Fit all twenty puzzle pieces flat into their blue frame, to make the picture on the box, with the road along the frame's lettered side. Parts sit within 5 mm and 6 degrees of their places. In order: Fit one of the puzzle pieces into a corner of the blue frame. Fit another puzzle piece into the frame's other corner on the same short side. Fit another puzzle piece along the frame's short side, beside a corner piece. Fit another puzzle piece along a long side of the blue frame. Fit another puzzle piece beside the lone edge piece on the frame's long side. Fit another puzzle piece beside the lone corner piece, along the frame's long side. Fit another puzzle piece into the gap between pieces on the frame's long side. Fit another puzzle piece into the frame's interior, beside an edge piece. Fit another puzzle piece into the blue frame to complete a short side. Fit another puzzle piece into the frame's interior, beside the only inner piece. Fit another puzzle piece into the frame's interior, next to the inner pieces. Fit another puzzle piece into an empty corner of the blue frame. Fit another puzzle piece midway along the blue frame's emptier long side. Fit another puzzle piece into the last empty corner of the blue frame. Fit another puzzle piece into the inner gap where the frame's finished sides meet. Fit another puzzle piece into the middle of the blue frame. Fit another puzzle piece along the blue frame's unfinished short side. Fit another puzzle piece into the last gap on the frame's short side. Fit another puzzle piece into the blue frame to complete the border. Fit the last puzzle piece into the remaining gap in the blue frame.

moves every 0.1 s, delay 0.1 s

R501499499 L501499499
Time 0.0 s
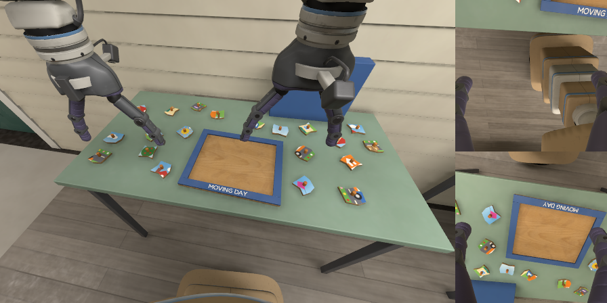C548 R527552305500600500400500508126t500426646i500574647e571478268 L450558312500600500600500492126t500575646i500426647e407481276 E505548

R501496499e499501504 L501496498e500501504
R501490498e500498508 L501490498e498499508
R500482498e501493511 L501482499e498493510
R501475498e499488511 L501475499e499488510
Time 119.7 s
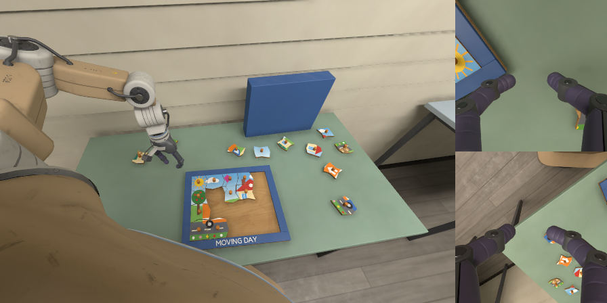C552 R602574257500600500415500552034t500475646i500525646e618491206 L445638347501600499406501534034t500526646i500475647e402540330 E531552

L438499526501475501500
L438499526501475501500
L442498525501477501500
L456498519500483501500
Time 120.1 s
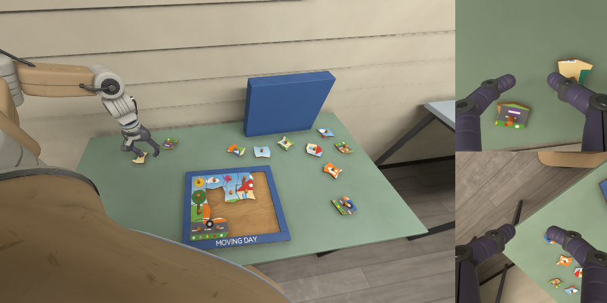C552 R602574257500600500415500552034t500475646i500525646e618491206 L419638359501600499400501498034t500526646i500475647e392540322 E531552

L471498512500488501500
L488498505501494501500
L496498501
hold
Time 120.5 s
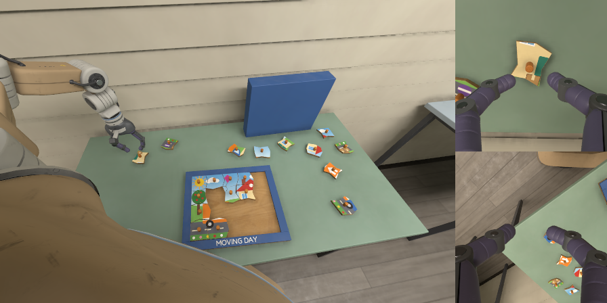C552 R602574257500600500415500552034t500475646i500525646e618491206 L406638365501600499402501480034t500526646i500475647e391540321 E531552

hold
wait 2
L501498498
L502498498
hold
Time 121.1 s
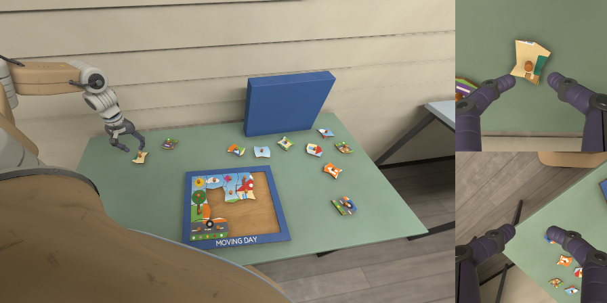C552 R602574257500600500415500552034t500475646i500525646e618491206 L406638365500600500402500480034t500526646i500475647e391540321 E531552

hold
hold
L502509499t500495500i500505500
L503519500
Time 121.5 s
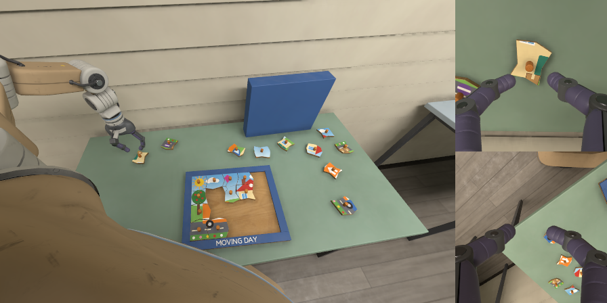C552 R602574257500600500415500552034t500475646i500525646e618491206 L406638365500600500402500480034t500526646i500475647e391540321 E531552

L502524501t500495500i500505500
L502521500t500495500i500505500e512505511
L501513499t500495500i500505500e508503507
L500505499t500495500i500505500
